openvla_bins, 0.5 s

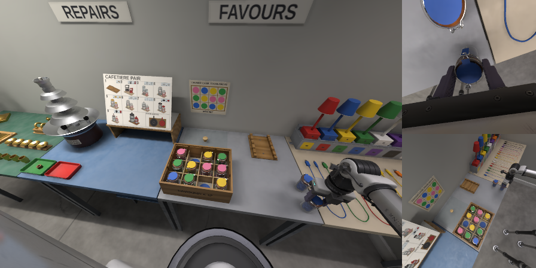R 472 275 552, -1 74 67, 95 21 -23, 49. Base. Camera 1414, 0 -74 -67

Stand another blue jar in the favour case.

124 75 83 128 129 129 90 128 128 128
